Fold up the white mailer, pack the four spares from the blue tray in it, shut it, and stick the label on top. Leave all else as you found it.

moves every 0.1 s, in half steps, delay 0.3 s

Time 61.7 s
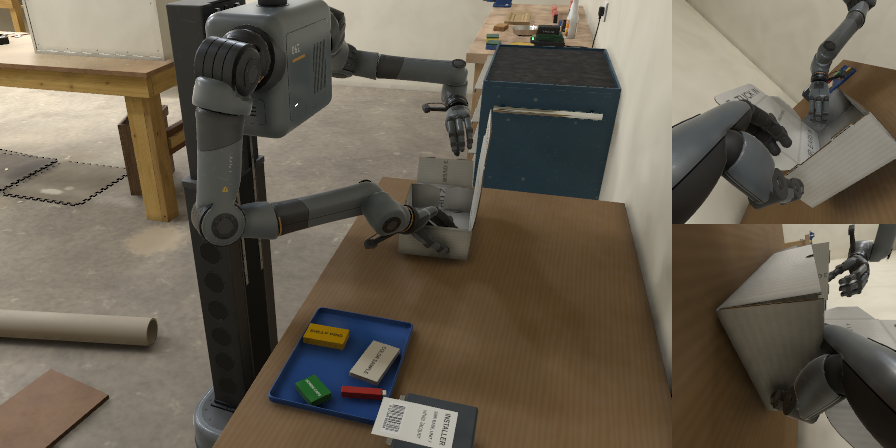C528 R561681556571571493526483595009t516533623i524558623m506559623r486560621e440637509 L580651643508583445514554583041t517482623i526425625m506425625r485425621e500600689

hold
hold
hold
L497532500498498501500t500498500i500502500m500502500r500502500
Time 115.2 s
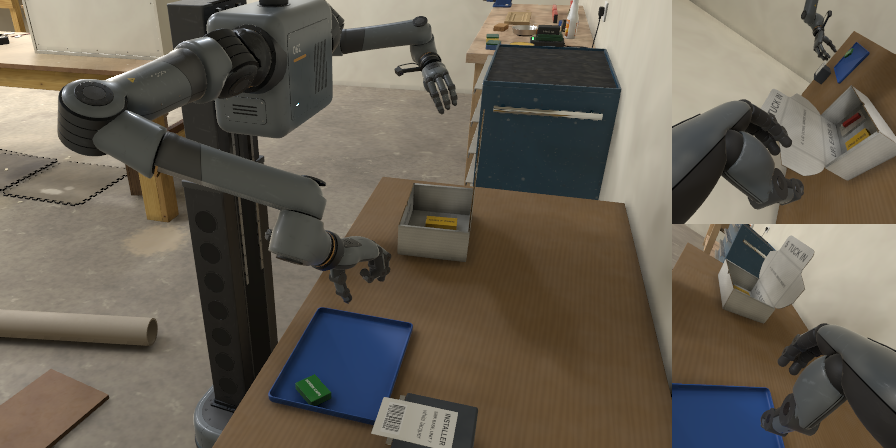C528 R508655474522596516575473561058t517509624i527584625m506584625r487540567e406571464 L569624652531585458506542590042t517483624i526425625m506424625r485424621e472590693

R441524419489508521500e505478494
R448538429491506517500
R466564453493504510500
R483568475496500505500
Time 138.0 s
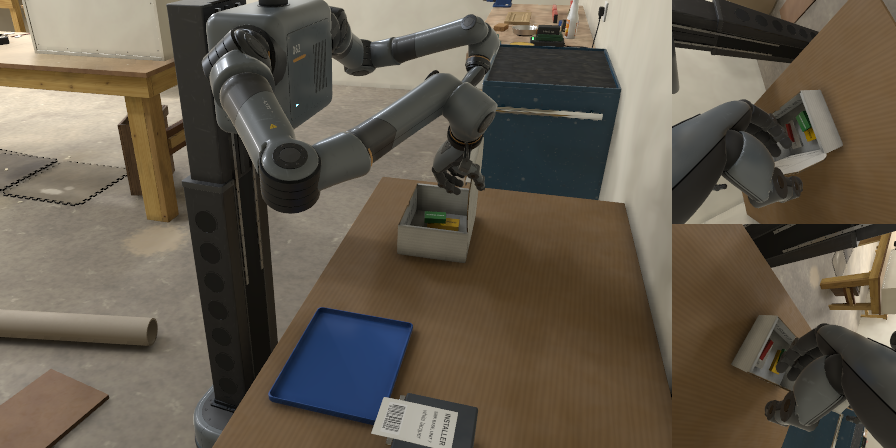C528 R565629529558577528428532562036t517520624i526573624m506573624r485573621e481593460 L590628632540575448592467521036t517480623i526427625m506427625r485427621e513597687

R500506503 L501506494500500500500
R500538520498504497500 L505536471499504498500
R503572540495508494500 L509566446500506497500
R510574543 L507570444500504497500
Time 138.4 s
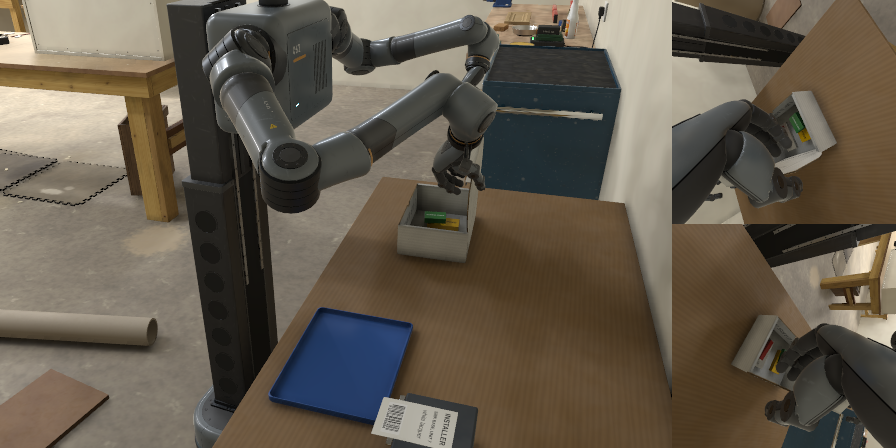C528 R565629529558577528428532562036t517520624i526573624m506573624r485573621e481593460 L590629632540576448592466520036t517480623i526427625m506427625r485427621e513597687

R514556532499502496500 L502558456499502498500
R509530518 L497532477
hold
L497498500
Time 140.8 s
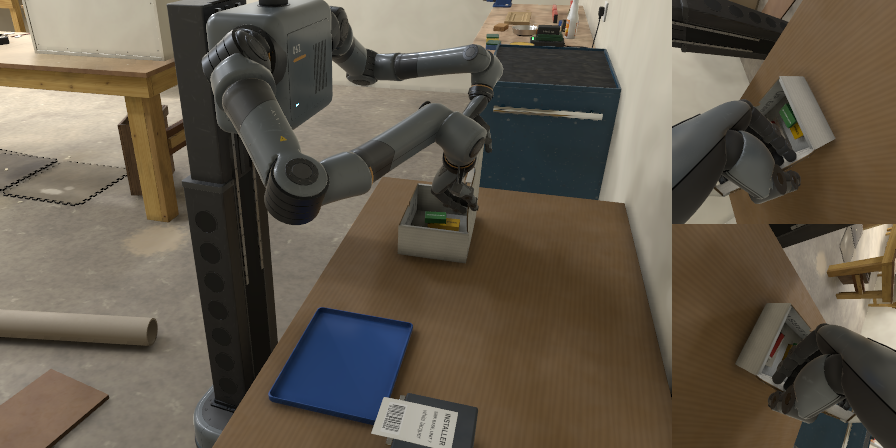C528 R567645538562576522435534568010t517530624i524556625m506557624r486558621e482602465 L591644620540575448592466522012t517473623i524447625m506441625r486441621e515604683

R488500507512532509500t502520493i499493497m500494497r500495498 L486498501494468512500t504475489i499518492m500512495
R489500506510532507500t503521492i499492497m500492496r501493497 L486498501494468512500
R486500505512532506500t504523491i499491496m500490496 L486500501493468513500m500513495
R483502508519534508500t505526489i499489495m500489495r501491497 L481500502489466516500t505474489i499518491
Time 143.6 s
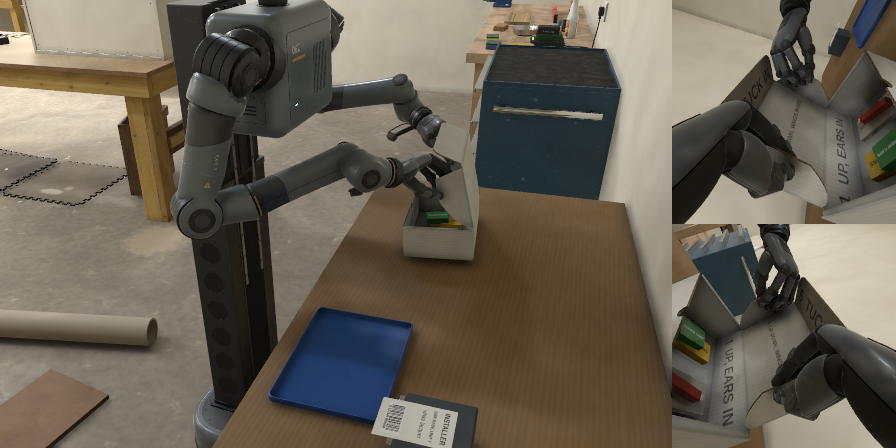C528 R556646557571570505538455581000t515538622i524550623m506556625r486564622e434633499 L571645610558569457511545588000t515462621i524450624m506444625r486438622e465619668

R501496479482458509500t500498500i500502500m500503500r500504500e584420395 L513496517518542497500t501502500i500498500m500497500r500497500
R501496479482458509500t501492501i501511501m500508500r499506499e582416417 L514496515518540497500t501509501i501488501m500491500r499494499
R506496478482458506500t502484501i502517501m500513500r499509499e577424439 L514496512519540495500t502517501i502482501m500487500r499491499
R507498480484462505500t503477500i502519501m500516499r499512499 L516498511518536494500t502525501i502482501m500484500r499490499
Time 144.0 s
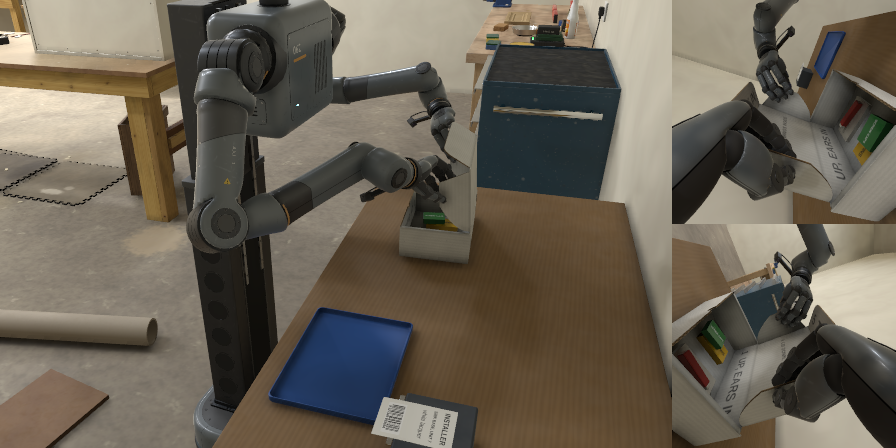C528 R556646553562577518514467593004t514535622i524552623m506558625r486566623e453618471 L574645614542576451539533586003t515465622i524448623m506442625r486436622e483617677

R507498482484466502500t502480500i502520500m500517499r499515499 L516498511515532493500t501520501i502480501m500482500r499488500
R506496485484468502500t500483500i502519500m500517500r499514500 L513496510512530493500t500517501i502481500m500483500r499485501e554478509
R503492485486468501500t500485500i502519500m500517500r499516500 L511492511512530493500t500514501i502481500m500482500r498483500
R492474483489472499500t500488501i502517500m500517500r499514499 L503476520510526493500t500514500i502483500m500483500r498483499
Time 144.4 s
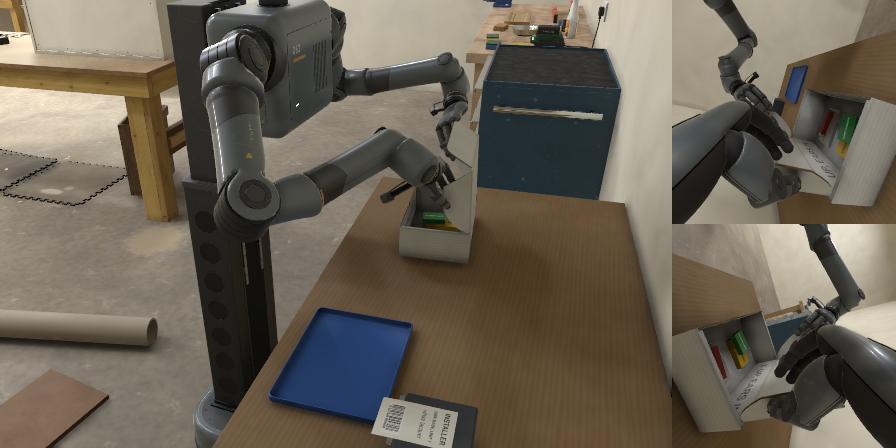C528 R557646549553581524490478597034t516520623i525569624m506571625r485576622e464607463 L576645616532581451561522576035t517481623i526431625m506429625r485427621e495614680

R477454480490478497500t500491500i501511500r499510499 L491454527507522492500r499488499
R463434478492486499500r500504500 L480432536505516494500t500503499
R457428480494492499500t500498500 L475426539504508495500r500498500
R470454488497496500500r500499500 L482452526t500499500
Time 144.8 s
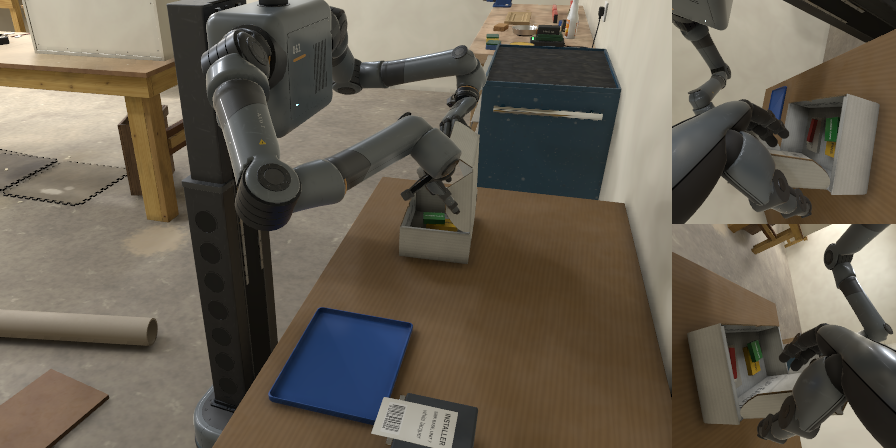C528 R556642545547584527466489593082t517497624i528596625m506596625r483598621e472599459 L578641620525584452579511560085t517505624i528403625m506404625r483404621e505608683

R490486497
hold
hold
R502500499
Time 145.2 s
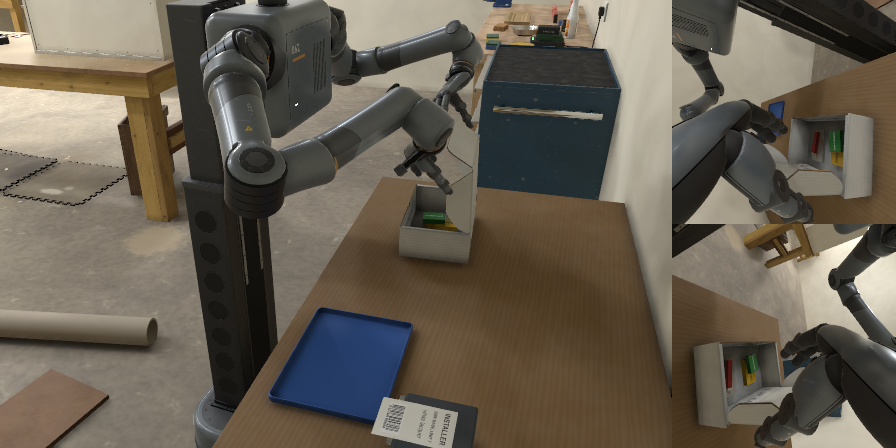C528 R549630541547584527460493592088t517494624i528599625m506599624r483600621e468593456 L574629626526584452583507556088t517506623i528401625m506401625r483401621e503604686

hold
L496498501
hold
L500500500
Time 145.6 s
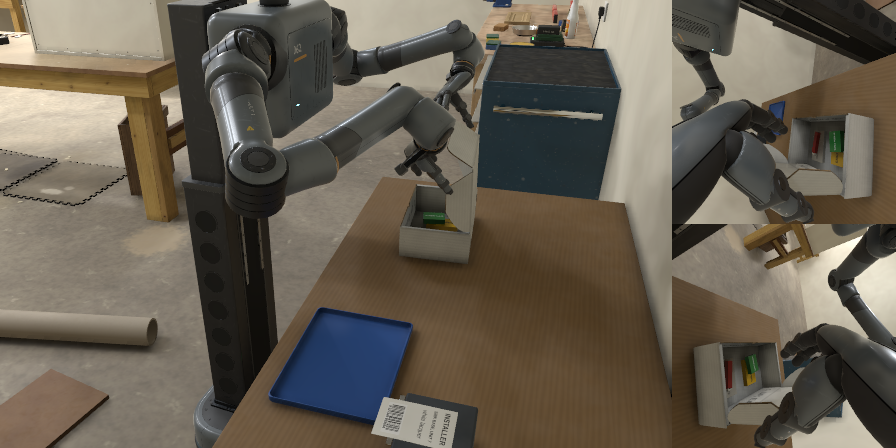C528 R550630541546585527460493591088t517494624i528599625m506599624r483599621e468593456 L574629626525584452583507556088t517505624i528401625m506401625r483401621e503604686

hold
hold
hold
R521494474503510520500 L527494509509486515500
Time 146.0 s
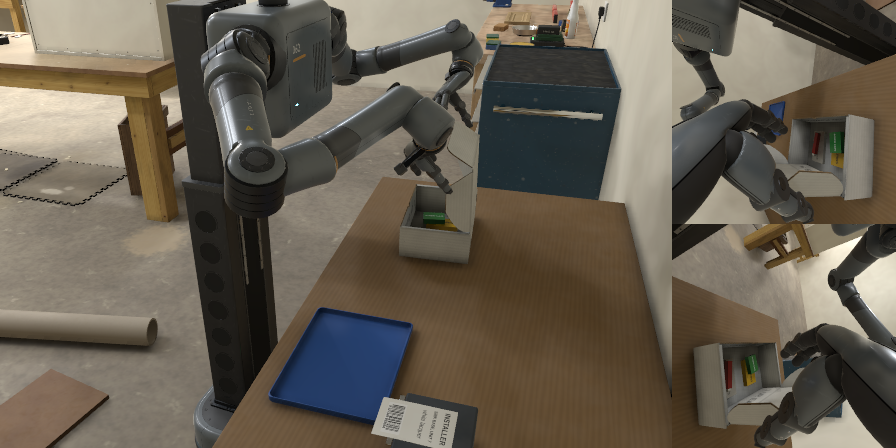C528 R550630541546584527460493592088t517494624i528599625m506599624r483599621e468593456 L574629626525584452582507556088t517505624i528401625m506401625r483401621e503604686

R541490448509520541500 L557492522517472532500
R552490440511522550500 L569494525521468537500
R552492440511522550500 L571494524521468537500
R548490441511524550500 L567492524522468536500
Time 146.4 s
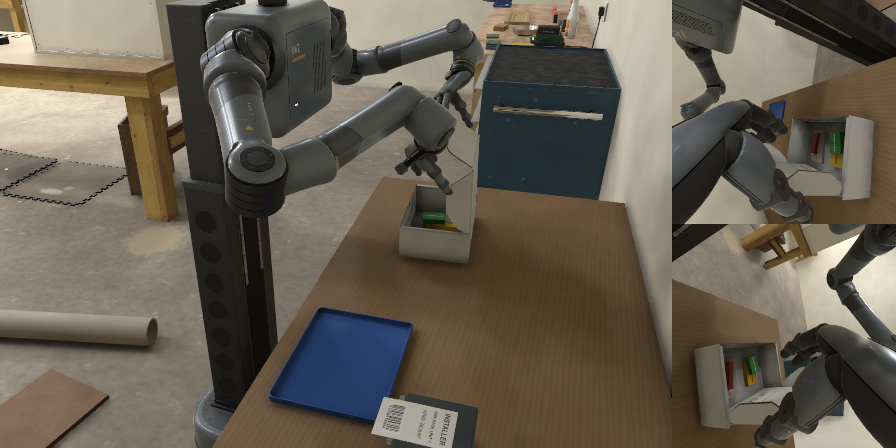C528 R552629537539588526466488593088t517494624i528599625m506599624r483599621e472592456 L577628628521588458577511562088t517505624i528401625m506401625r483401621e510601686

R545490443509524548500e547484512 L563492523521468534500
R543494454509524548500e551486517 L555494513521466534500
R542502470509524548500e553492523 L546500500521466534500
R541508494509524548500 L532508483520468535500
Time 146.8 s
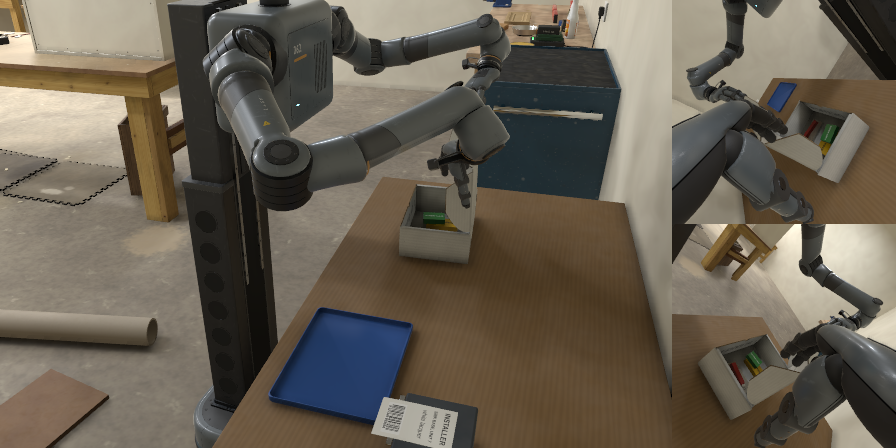C528 R562627524508595530492471595088t517494624i528599625m506599624r483599621e482590459 L592627634502597476555519581088t517505624i528401625m506401625r483401621e526595683

R535514516509524548500 L517514467520468535500
R529520538511524547500 L502520450521466534500
R525524556511524547500 L493524438521466534500e515504483
R525526562508524547500 L489524433520466535500
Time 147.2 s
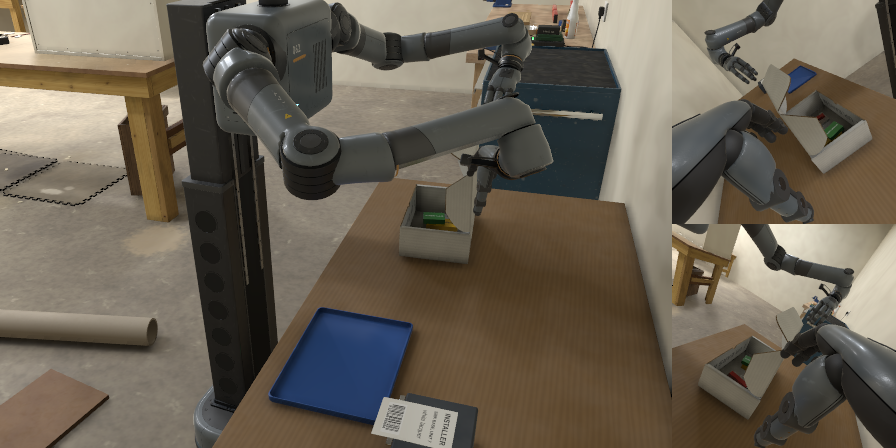C528 R570628521478590538521466592088t517494624i528599625m506599624r483599621e494590466 L600628633479597488527517595088t517505624i528401625m506401625r483401621e536592677

R525528562508524547500 L489524433518466534500
R524528557511524547500 L490526437518468534500
R517526555511524544500 L486524443517468532500
R497522562508520530500e500516510 L465518448511474521500
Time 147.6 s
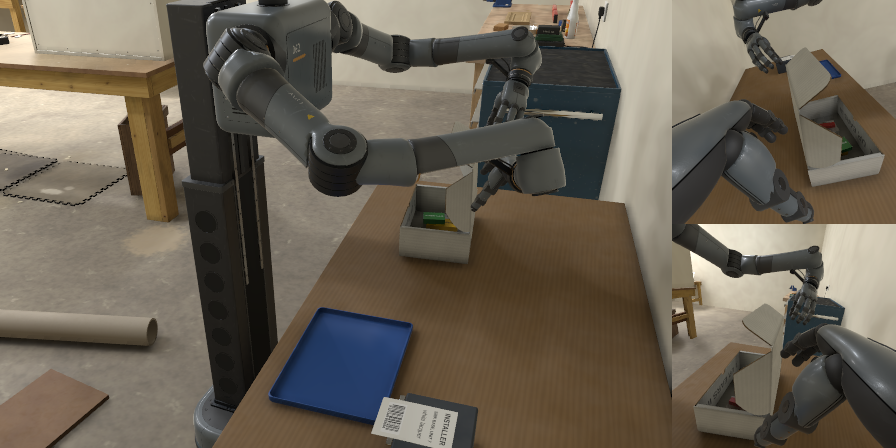C528 R574632531457576549546472584088t517494624i528599625m506599624r483599621e501592473 L599632622458591494502507600088t517505624i528401625m506401625r483401621e539593674

R478516567504514515500 L446514456506482511500
R477506543501508504500 L458506474
R489500516 L484500492
hold
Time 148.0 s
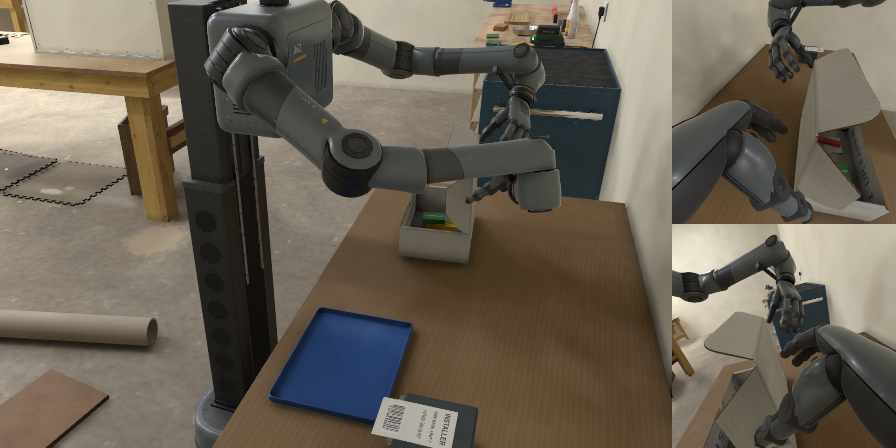C528 R577638547445556563567485572088t517494624i528599625m506599624r483599621e503597479 L593638607439579493478492597088t517505624i528401625m506401625r483401621e537597672

hold
hold
hold
R494498499
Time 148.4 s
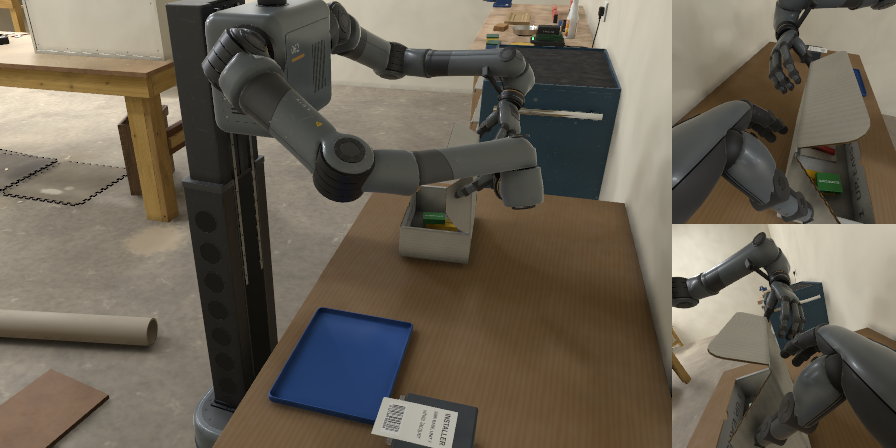C528 R575638551446555564569485571088t517494624i528599625m506599624r483599621e502598478 L589638605439579491475491597088t517505624i528401625m506401625r483401621e536598673

R494498499
L500500500
hold
R500498500
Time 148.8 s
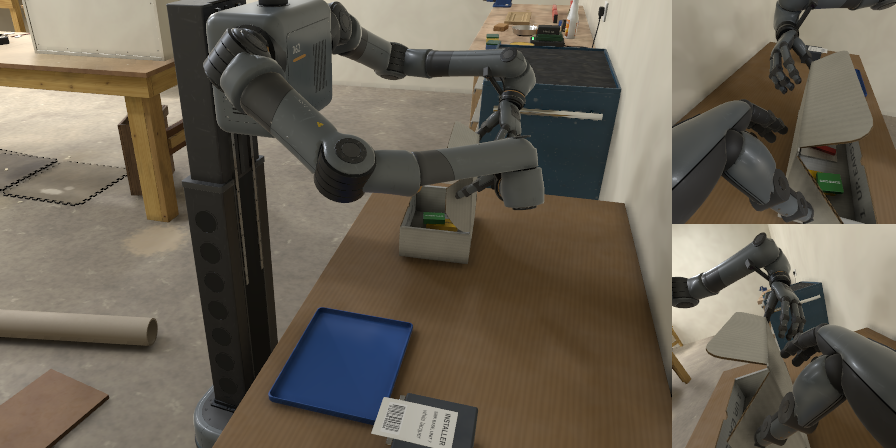C528 R574638551447555564569485571088t517494624i528599625m506599624r483599621e502598478 L589638605439579491475492597088t517505624i528401625m506401625r483401621e536598673

hold
R496500505 L493500498500498500500
R488502514501504502500 L480502493499496498500
R483504521501508502500 L471502492499494498500
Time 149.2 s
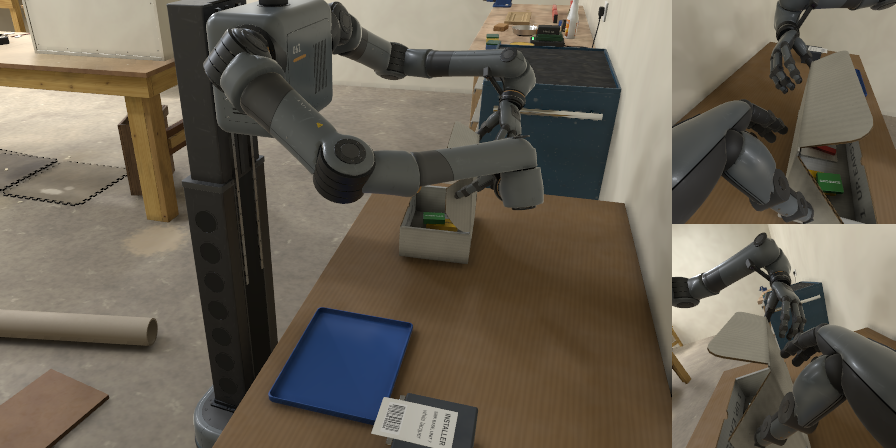C528 R574638551446555564569485571088t517494624i528599625m506599624r483599621e502598478 L589638605439579491475491597088t517505624i528401625m506401625r483401621e536598673

R483504518499508498500 L475500494498488497500
R488500514499508496500 L481500495496486495500
R493500510500510497500 L485500494497486492500
R494502512500510497500 L485500491497486492500
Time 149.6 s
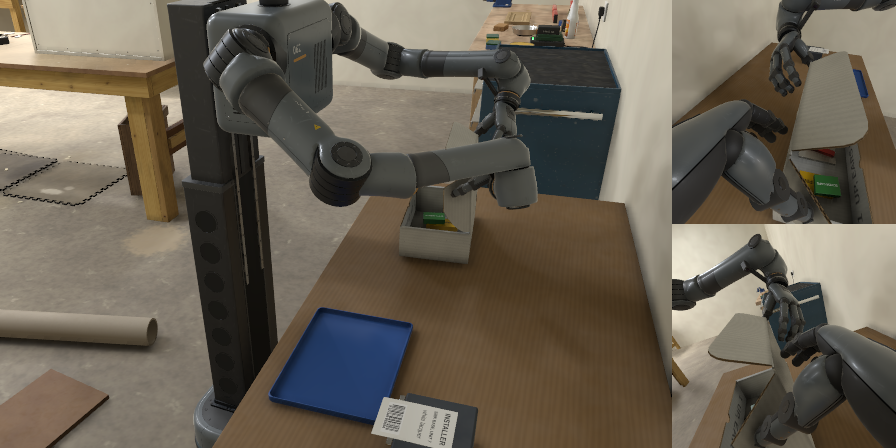C528 R572638553448555566571485569089t517494624i528599625m506599624r483599621e499599476 L586638604440579489473492596088t516506624i528401625m506401625r483401621e533598676

R494502512501508494500 L484500489496486495500
R493500513501506494500t501502500 L484500489496490495500t501499501
R494500512499504496500 L487500490498494494500
R497500510 L490502490499496496500t502497501e489494509
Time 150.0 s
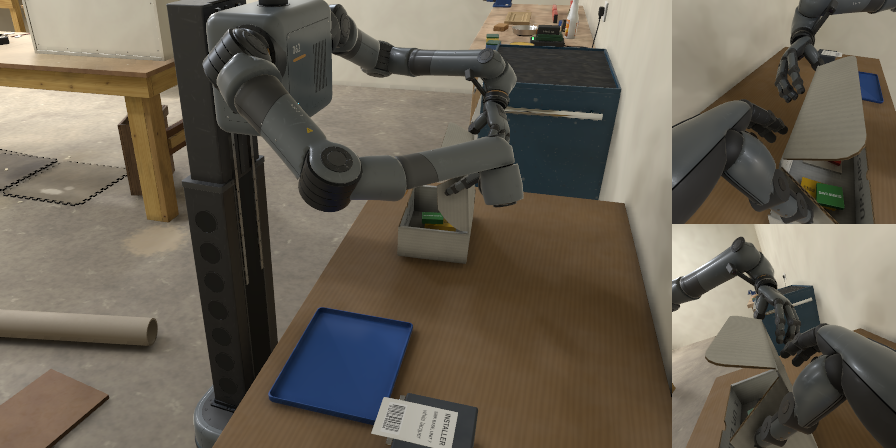C528 R570639557455557569576483563090t517493623i528599625m506599624r483599621e495600473 L582638602446582480461496592089t516507623i528401625m506401625r483401621e524598682

R499500508500502497500t501503501 L491502489498496497500
R493502510500502493500 L487504493495498494500t503496501
R479506509499500483500t500504501 L476508501492498483500
R466510508501498472500t500505501 L466512506488500474500t502495501
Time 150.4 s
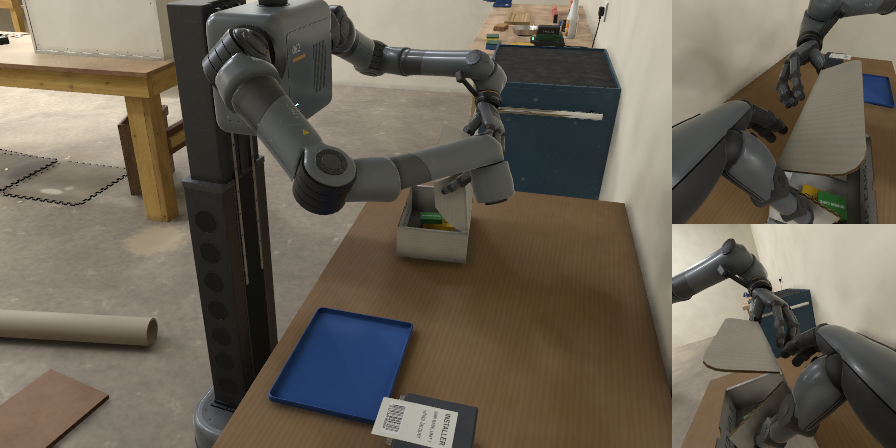C528 R570639559458558570577481561090t517492623i528599625m506599624r483599621e494600472 L579638599450583477457499590090t516508623i528401625m506401625r483401621e522597684

R462512509501498469500 L460514508485502471500
R465512510502496470500e464518490 L463514508485502471500t501496500
R467514510502494470500e468518494 L466516508486502473500
R469518509502494470500 L469520509486502473500
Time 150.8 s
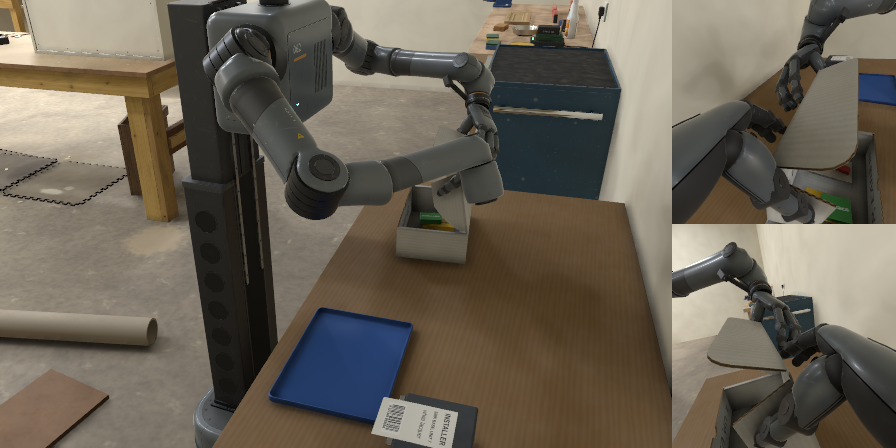C528 R566640561465563570573472562089t517494623i528599625m506599624r483599621e489602470 L576640599460587472457509590089t517506624i528401625m506401625r483401621e514598687

R469518509502494470500 L469522509486502473500
R469520509501492472500 L469520509486504473500
R469520509501492472500 L472520509485504471500t500499501
R472520509501492472500t499502501 L473524508486504473500t499499501
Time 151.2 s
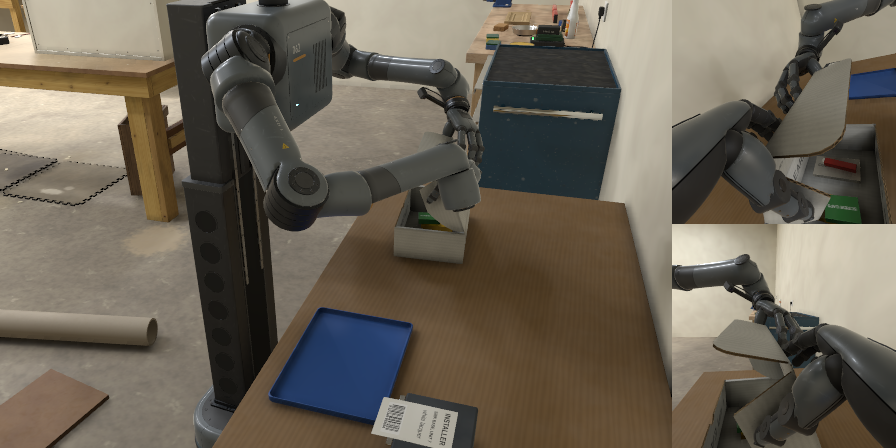C528 R558644562480569570561453564088t518495624i528600624m506599624r483599621e479608469 L568644601482591462463530588087t518504623i528401625m506401625r483401621e494602689

R473522508499490473500i500498501 L475526507486504473500t499499501
R479520506499492476500 L478520504489504476500
R490512503 L488512501
Rt499503500 L497504500
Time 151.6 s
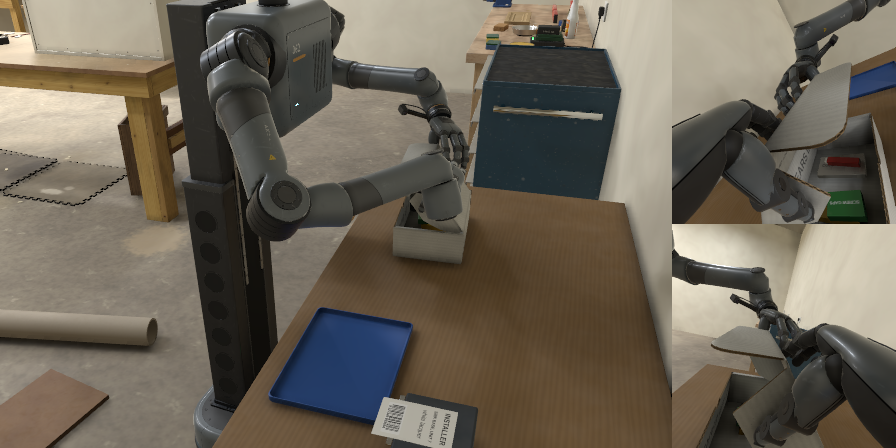C528 R552649564491572569546441567089t517494624i528600624m506599624r483599621e473613470 L562649603500588453474545585088t517505624i528401625m506401625r483401621e479606685

L502500499500500500500t501498500
Rt499502500
R499496498498496491500 L503498500508502504500t501504499i501495499m500494500r500495500
R494490489494490472500i500498500e494494492 L506494501527506512500t501507498i501493498m500492499r499493500
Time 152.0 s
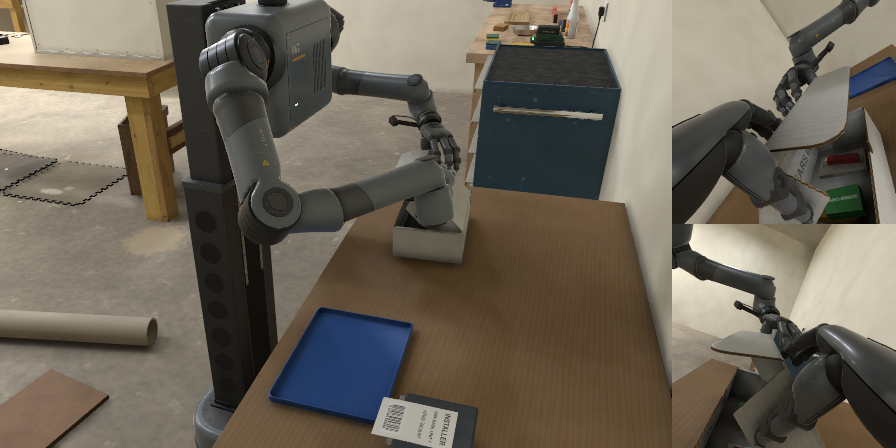C528 R550651564495573569539438568088t517495624i528599625m506599624r483599621e471614471 L560651603507586450480550584088t516506624i528401625m506401625r483401621e476607684

R489484483489484456500 L512488499545508519500t501507498
R488476481488484451500i500497500 L514486495550510522500t501505499m500497500r500497500
R485472487488484451500t500501500 L515486493550510522500t500501500
R484468495487486450500t501499500 L515488493551508521500
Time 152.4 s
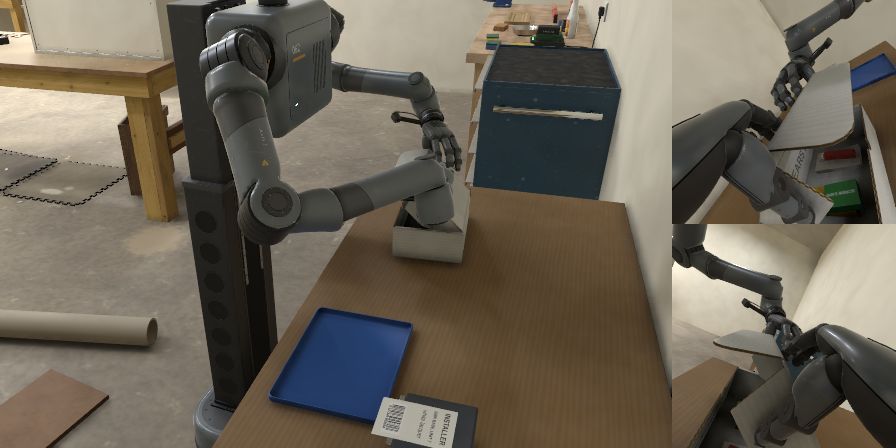C528 R550650563500574567531436571089t517495624i528600625m506599624r483599621e470614470 L561650604502591458479541589096t517510622i529397624m506396625r482396621e481604687

R482466499487490450500t501498500 L517488492551508521500
R481462502487490450500e477482480 L519488488551508521500t499499500
R478462501487490450500 L519492478549500521500
R483466501487490450500i500501500 L515500461545482516500
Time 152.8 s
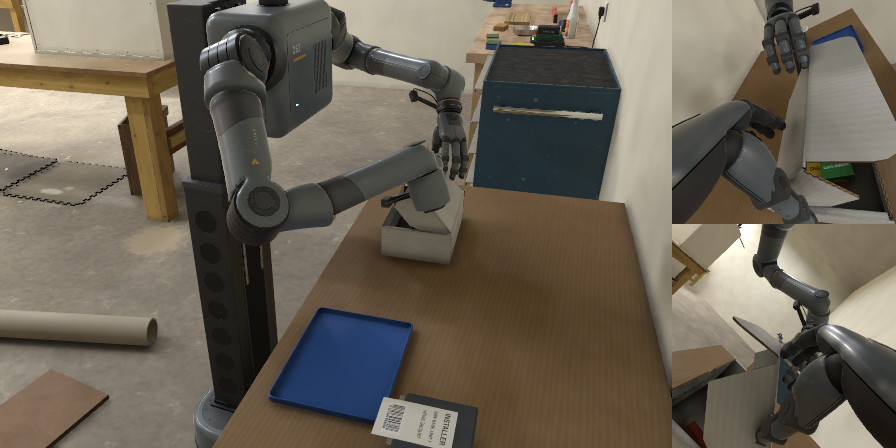C528 R547643560525576560494439579086t517495624i528597625m506599624r483599621e464612467 L564648604482598502484495599096t518514622i529394623m506393625r482393621e513591690

R486474501485486451500 L510508447540464512500
R488484501486482453500i500501500 L505514444530454507500
R490490500487480454500 L500518444525448503500
R490494497487480454500 L499520443523444500500
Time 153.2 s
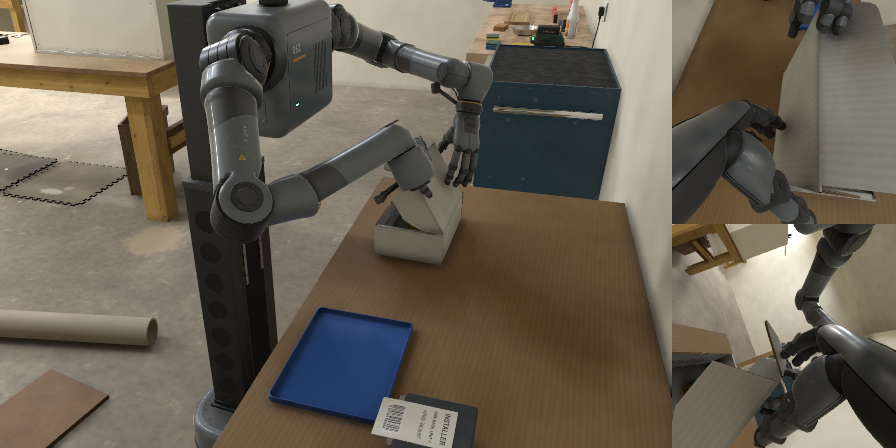C528 R544636560546569556470453583088t517494624i528598625m506599624r483599621e460609464 L567647600467589531483462591096t517513622i529394623m506393625r482393621e530592681

R490494497486480453500 L499522440519444498500t502498501
R492494499486480453500e494494495 L501522436520444500500t502497501
R494496499486480453500 L504524434523446500500t503496501
R494500499486478453500i500501500 L506526432523446500500t503496501
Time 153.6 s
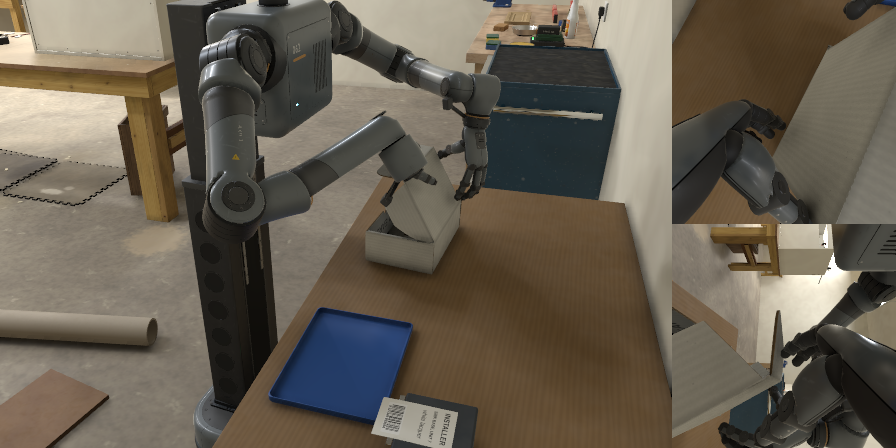C528 R542632560562553558442481579088t517494624i528599625m506599624r483599621e456609463 L567651587449579533450441564096t515515621i529394623m506393625r482393621e541601666

R495506509486480458500 L505528444520454503500t503497501
R491512534487486467500 L501526469513476507500t503498501
R491518547490490477500 L500520490506494511500
R495526536493494488500 L497510500502500509500
